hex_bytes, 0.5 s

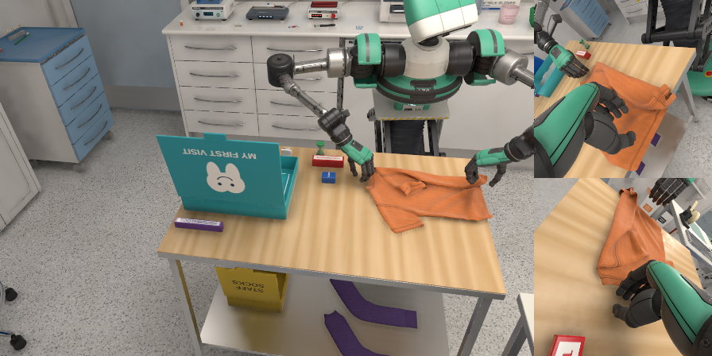R 257 920 1177, 0 100 -1, 90 -1 -44, 14, tips 15 32 124, 21 62 125, 4 62 126, -12 62 122, -28 64 110. L 601 860 1044, 1 100 -2, 74 -2 -67, 32, tips 15 -23 124, 21 -70 125, 4 -70 125, -13 -70 122, -28 -72 109. Base. Camera 1739, -4 62 79, 100 6 0

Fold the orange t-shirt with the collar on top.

800800800800800800D9C80080080080080080080080080080080080080080080074A7B67DE82183E62BAE48028178007FF80180580080E7FF800800800800800800800800800
